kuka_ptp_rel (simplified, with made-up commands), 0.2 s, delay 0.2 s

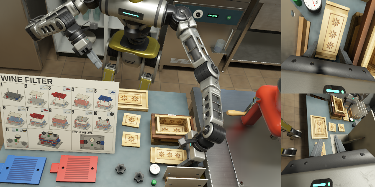R joints 51 43 -35 129 -94 78 -48, 372 -55 203, 18 72 -67, 82 26 51, 38. L joints 67 37 -48 39 -103 89 -82, 582 369 22, 8 -33 -94, -97 -23 0, 65. Torso joints 404. Base. Camera 1053 222 883, -65 -8 -76, -25 96 12

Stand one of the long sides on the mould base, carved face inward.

L: PTP_REL {A1 1.01, A2 0.67, A3 0.03, A4 0.41, A5 0.16, A6 1.28, A7 0.17}
L: GRIP(55.4)
